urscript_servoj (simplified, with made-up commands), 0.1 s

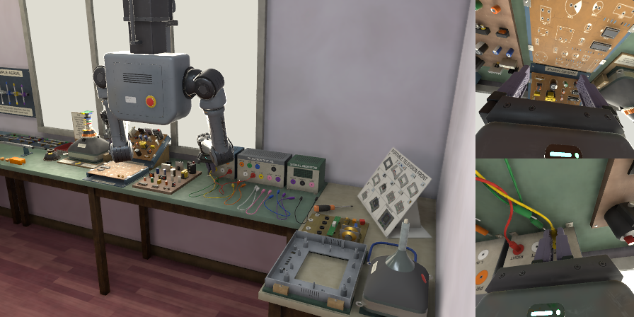R joints 15 5 -44 80 8 -71 37, 506 -26 55, 39 -1 -92, 2 100 0, 13. L joints -5 -10 33 124 53 -100 -87, 337 439 184, 39 -1 -92, 2 100 0, 94. Torso joints 528. Base. Camera -1499 -1006 887, 87 36 -33, 38 -92 0
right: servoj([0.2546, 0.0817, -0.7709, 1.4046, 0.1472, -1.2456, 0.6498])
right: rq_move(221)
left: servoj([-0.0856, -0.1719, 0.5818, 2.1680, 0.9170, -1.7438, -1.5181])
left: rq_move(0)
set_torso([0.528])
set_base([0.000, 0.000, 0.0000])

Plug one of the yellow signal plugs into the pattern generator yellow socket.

right: servoj([0.2686, 0.0691, -0.7544, 1.3811, 0.1362, -1.2402, 0.6438])
right: rq_move(254)
left: servoj([-0.0841, -0.1703, 0.5821, 2.1668, 0.9167, -1.7451, -1.5175])
set_base([0.000, 0.000, 0.0002])
